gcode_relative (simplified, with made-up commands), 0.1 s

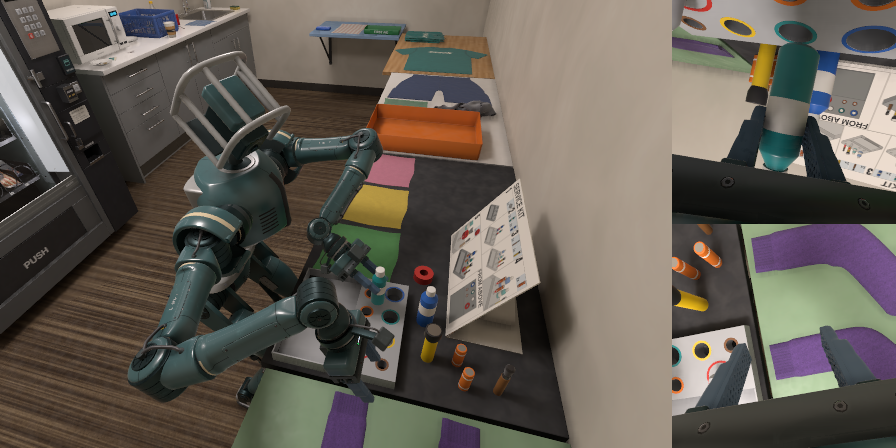R 474 -428 226, 43 1 -90, 1 -100 -1, 68. L 449 -133 140, 85 -30 -44, 33 94 -1, 35. Base. Camera 505 -765 863, -20 74 -64, 97 24 -2

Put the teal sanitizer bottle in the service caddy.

T2 G91 G1 X0.0 Y0.0 Z0.0 A0.0 B0.0 C0.0 S30.0
